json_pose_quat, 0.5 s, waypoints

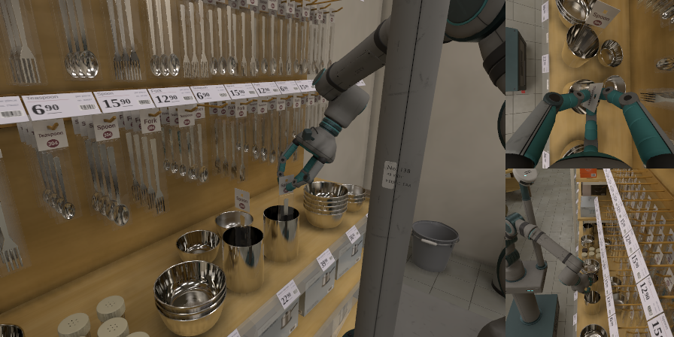R 239 547 244, -45 37 -82, 46 88 14, 11, tips 0 -9 177, 14 12 180, -14 12 180. Camera -432 88 552, 71 63 -31, 66 -75 -1
{"arm": {"position": [0.239, 0.547, 0.244], "rotation": [0.272, -0.207, -0.930, -0.136], "gripper": 0.011, "thumb": [0.000, -0.009, 0.177], "index": [0.014, 0.012, 0.180], "middle": [-0.014, 0.012, 0.180]}}

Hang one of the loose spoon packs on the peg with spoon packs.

{"arm": {"gripper": 0.033, "thumb": [0.000, -0.019, 0.178], "index": [0.026, 0.015, 0.179], "middle": [-0.026, 0.016, 0.179]}}
